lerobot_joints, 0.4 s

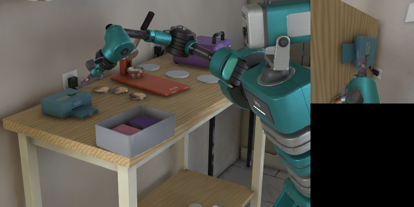R joints 137 68 -97 93 -113 78 -39, 531 -373 1085, 61 -30 -74, 67 -32 68, 40. Torso joints 420. Camera 710 1132 1574, -25 -90 -35, -96 27 -1
{"j1.pos": 137.0, "j2.pos": 67.7, "j3.pos": -97.2, "j4.pos": 93.3, "j5.pos": -113.4, "j6.pos": 77.7, "j7.pos": -38.7, "grip.pos": 100, "t1.pos": 419.7}

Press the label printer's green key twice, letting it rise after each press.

{"j1.pos": 135.8, "j2.pos": 72.3, "j3.pos": -101.6, "j4.pos": 86.9, "j5.pos": -120.7, "j6.pos": 61.6, "j7.pos": -41.9, "grip.pos": 100, "t1.pos": 419.2}
